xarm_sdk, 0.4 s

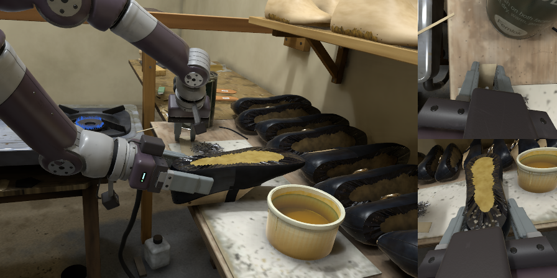R 586 63 579, 96 0 -28, 0 -100 0, 68. L 641 351 537, 9 50 -86, 98 -18 0, 29. Camera 405 -473 878, 32 87 -38, 95 -31 8
right.set_servo_cartesian([586.1, 62.6, 579.1, -179.4, -74.0, -0.5])
right.set_gripper_position(616)
left.set_servo_cartesian([640.7, 350.5, 537.4, -179.9, -30.2, 79.7])
left.set_gripper_position(259)

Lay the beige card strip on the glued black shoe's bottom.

right.set_servo_cartesian([586.2, 62.6, 579.0, -179.6, -74.1, -0.4])
right.set_gripper_position(581)
left.set_servo_cartesian([634.3, 352.5, 545.1, -180.0, -30.2, 79.8])
left.set_gripper_position(215)
